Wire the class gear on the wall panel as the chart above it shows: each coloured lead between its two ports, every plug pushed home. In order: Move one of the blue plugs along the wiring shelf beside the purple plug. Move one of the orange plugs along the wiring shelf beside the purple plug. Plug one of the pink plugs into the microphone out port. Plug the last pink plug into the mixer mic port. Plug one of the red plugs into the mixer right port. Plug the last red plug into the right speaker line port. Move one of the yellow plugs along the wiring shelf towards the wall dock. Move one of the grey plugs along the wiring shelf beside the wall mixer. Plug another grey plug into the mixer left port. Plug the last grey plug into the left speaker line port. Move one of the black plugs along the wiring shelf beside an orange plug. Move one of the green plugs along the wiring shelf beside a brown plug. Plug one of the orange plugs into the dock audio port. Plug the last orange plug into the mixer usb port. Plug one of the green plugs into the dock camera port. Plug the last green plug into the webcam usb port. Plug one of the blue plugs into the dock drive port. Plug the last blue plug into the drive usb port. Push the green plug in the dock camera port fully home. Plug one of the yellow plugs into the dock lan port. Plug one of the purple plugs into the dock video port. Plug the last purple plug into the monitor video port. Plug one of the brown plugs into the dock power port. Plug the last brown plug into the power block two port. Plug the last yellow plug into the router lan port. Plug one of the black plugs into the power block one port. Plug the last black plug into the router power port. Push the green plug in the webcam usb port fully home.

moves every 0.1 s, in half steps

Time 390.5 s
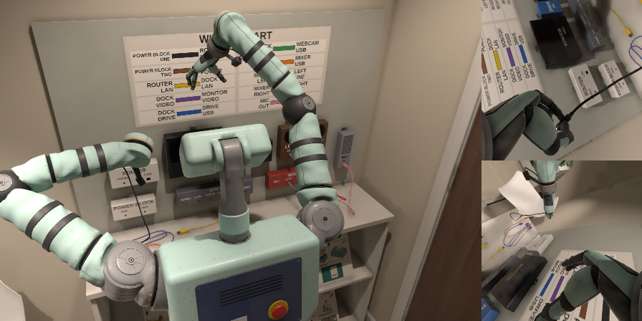C529 R476580517512585552402519492081t513490603i518589604m503590605e542586476 L412631480420556523472500404000t516470590i516454591m505462552e380605403

L552564513495486482500
L551566511496484481500
L550566509498482480500
L549566508498482480500
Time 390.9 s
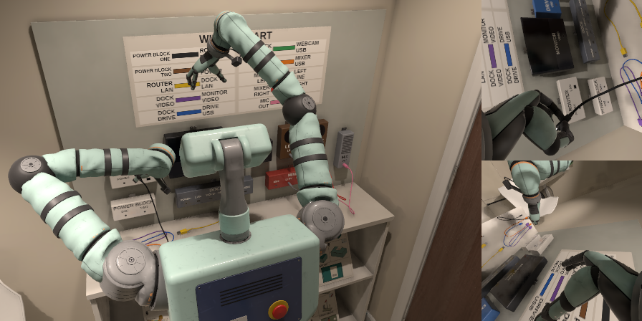C529 R477580517512585552402519492081t513490603i518589604m503590605e542586476 L423647483427567511485501401000t516470590i516454591m505462552e387603417

L544570501498482480500
L537574497498480480500
L525576487499480481500
L516578481501478480500
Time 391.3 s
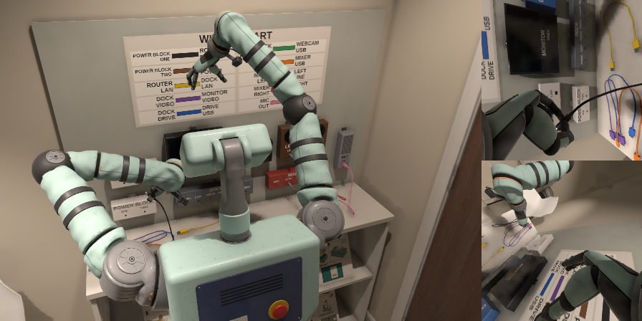C529 R477580517512585552402518492081t513490603i518589604m503590605e542586476 L430664481436577500501501400000t516470590i516454591m505462552e393605427

L510578476501478480500
L505578475502478482500
L495578472503480483500
L484576470501482484500
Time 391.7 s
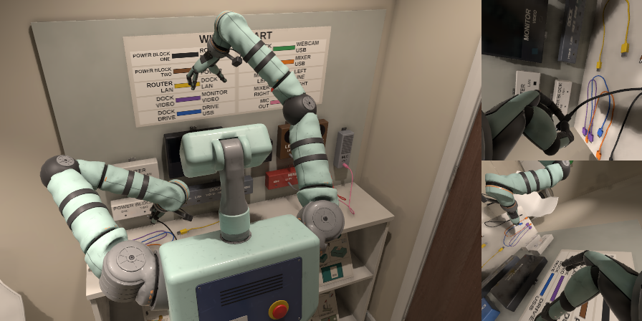C529 R477580517512585552402518492081t513490603i518589604m503590605e542586476 L431681476447584492516501401000t516470590i516454591m505462552e394612433

L468568471501484487500
L454562468502488489500t501486493i503514489
L444556468502490489500t501490496i503511492
L440552469503490491500t500495498i502507495
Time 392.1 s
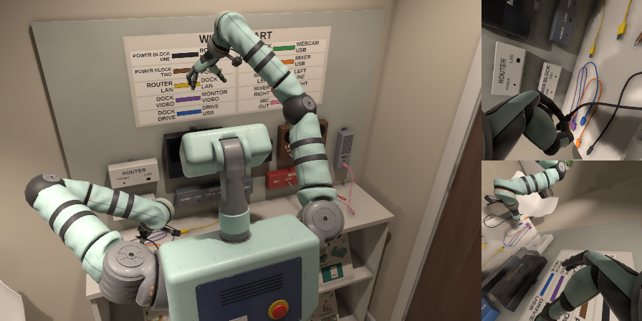C529 R477580517512585552402518492081t513490603i518589604m503590605e542586476 L420697469457589488527500404000t515470590i516454591m505462552e385622427

L438552470503492491500
L438552470503492491500
L439552471504492492500t501494498
L442552472503494493500
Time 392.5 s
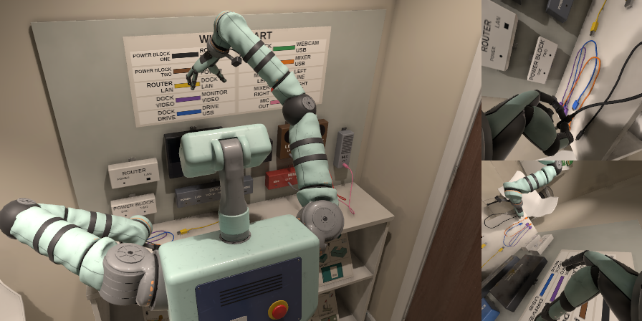C529 R476580517512585552402518492081t513490603i518589604m503590605e542586476 L408708464463592488532500405000t515471590i519454591m505462552e375631414

L446558474501496494500t502493497i499508494
L450560476501496497500
L456558482502498499500
L464552486t502491496i499510493
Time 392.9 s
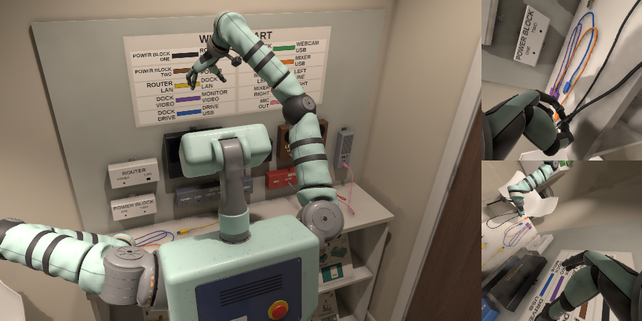C529 R476580517512585552402519492081t513490603i518589604m503590605e542586476 L395723459466593487535500406000t515471590i519454591m505462552e370638404

L473540489t503489495i500511492
L482530491t502487494i500513491
L488522494t502488494i501512491
L494516495t501492497i501508494
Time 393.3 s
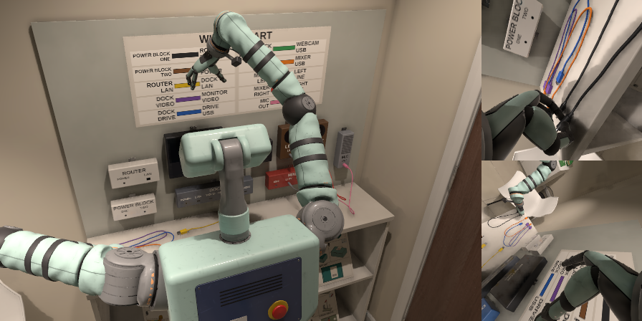C529 R476580516512585552402519492081t513490603i518589604m503590605e542586476 L391730457466593487535500406000t516470590i516454591m505462552e369642402

L498508497t501494498i501507495
L501500497
Lt502492497i498509494
Lt502489495i501511493
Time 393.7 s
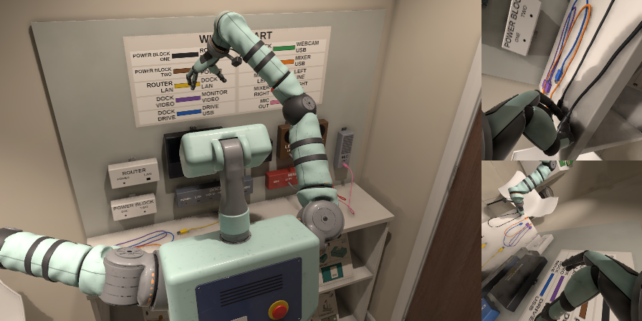C529 R477580516512585552402518492081t513490603i518589604m503590605e542586476 L390731457466593487535500406001t515471590i516454590m505462552e369642402

Li502510494
Lt500495498i500505497
Lt500501500i499500500
Lt500502500i500499500
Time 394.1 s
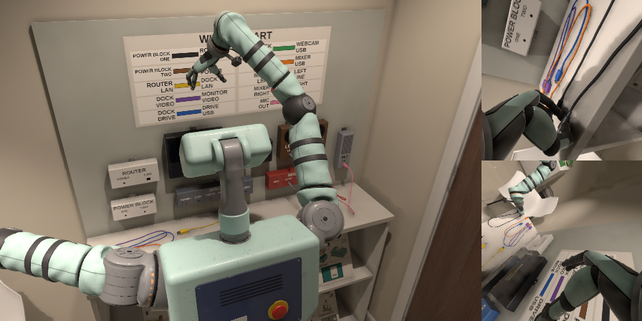C529 R476580517512585552402519492081t513490603i518589604m503590605e542586476 L390731457466593488535500406001t515472590i516453591m505462552e369642402

Lt500502500i500498500
Lt500502500i499497500
Lt500505501i499494500
Lt499507501i498492500m500501504
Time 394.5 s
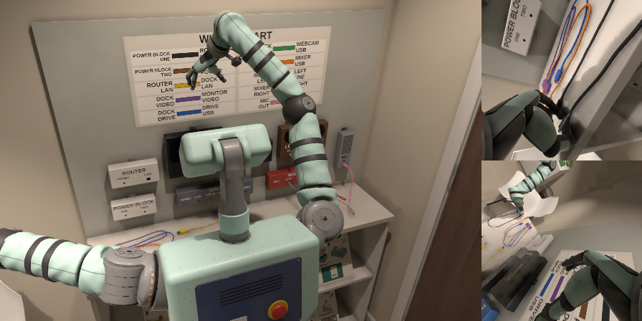C529 R476580517512585552402519492081t513490603i518589604m503590605e542586476 L390731457466593487535500406008t515476591i515449591m505462552e369642402

Lt499504500m500501505
Li499496501m500500506
Li500498501m500500505
Lm500500505
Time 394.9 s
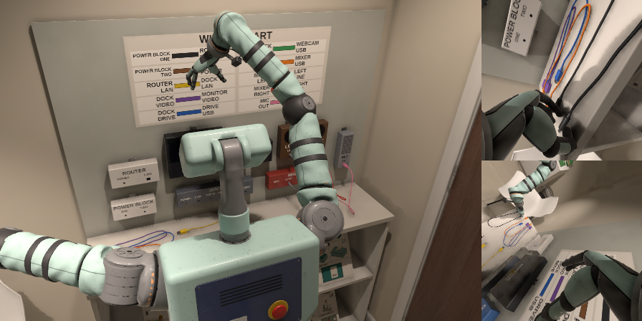C529 R476580517512585552402519492081t513490603i518589604m503590605e542586476 L390731457466593487535500406013t514478591i514444592m505463559e369642402

Li500499500
hold
hold
L502486499e502492503
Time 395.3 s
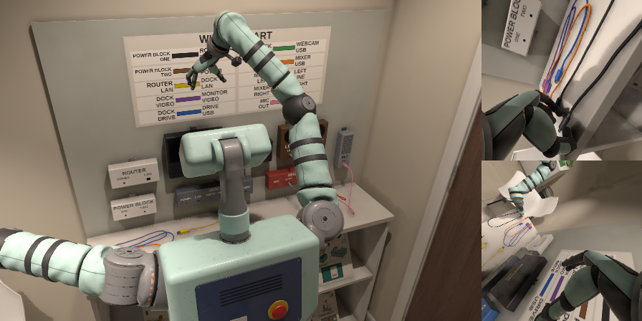C529 R476580517512585552402519492081t513490603i518589604m503590605e542586476 L390731457466593487535500406013t514478591i514443592m505463562e369642402

L502472499e502482499
L502458499e501472494
L501448502499500503500e499472488
L496434508498502508500e501470487
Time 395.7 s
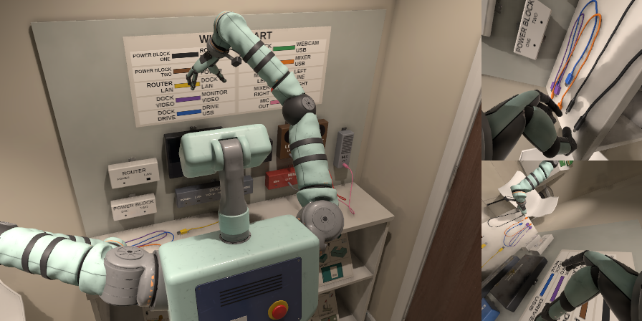C529 R476580517512585552402519492081t513490603i518589604m503590605e542586476 L390721457465593487534500406013t514478591i514443592m505463562e369637400

L490422517495502513500e503462493
L486416522492502517500e506460505
L485416525494504519500
L490444517496504515500
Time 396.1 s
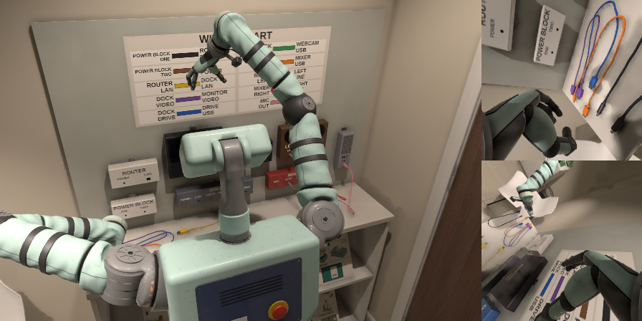C529 R477580517512585552402518492081t513490603i518589604m503590605e542586476 L386704462454587485532500405013t514478591i514443592m505463562e370628399

hold
hold
hold
hold
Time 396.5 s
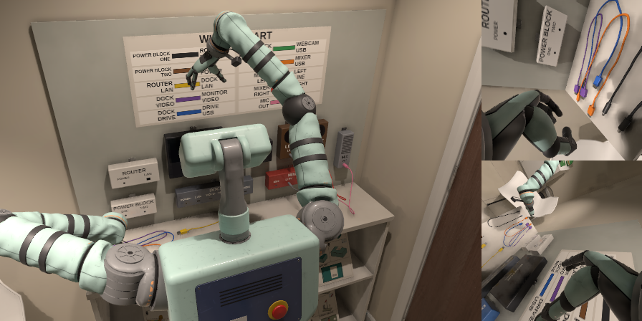C529 R476580516512585552402519492081t513490603i518589604m503590605e542586476 L386703462452586485531501405013t514478591i514443592m505463562e370627399

L502496499
B500499500
B500492500
B500481500
B500471499
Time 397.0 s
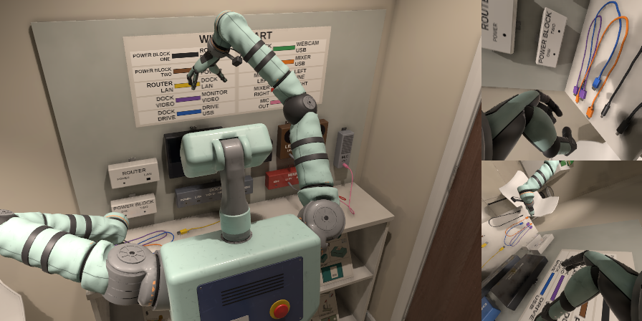C529 R478580517512585552402519492081t513490603i518589604m503590605e546586477 L388704463453587485532501405013t514478591i514443592m505463562e374627400

B500461499
B500452499
B499445498
B499440498
